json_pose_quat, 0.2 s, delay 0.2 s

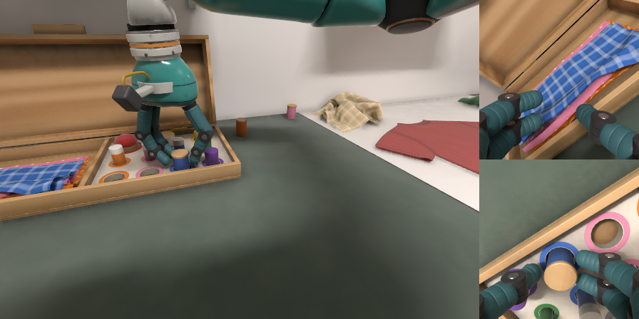R 500 -70 45, 6 -6 -100, 59 81 -1, 30, tips 0 -24 145, 12 23 146, -12 23 147. L 485 243 84, 88 -10 -47, -41 -66 -63, 29, tips 0 24 145, 12 -23 147, -12 -23 147. Base. Head -24 30. Camera 183 -37 210, 79 -35 -50, -41 -91 0
{"right": {"position": [0.500, -0.070, 0.045], "rotation": [0.035, 0.311, 0.950, -0.019], "gripper": 0.030, "thumb": [0.000, -0.024, 0.145], "index": [0.012, 0.023, 0.146], "middle": [-0.012, 0.023, 0.147]}, "left": {"position": [0.485, 0.243, 0.084], "rotation": [0.173, -0.771, 0.373, -0.486], "gripper": 0.029, "thumb": [0.000, 0.024, 0.145], "index": [0.012, -0.023, 0.147], "middle": [-0.012, -0.023, 0.147]}, "base": [0.000, 0.000, 0.000], "head": [-0.418, 0.524]}

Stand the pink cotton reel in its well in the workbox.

{"right": {"position": [0.500, -0.070, 0.050], "gripper": 0.033, "thumb": [0.000, -0.025, 0.145], "index": [0.012, 0.024, 0.146], "middle": [-0.012, 0.024, 0.147]}, "left": {"gripper": 0.030, "index": [0.012, -0.024, 0.147], "middle": [-0.012, -0.023, 0.146]}}
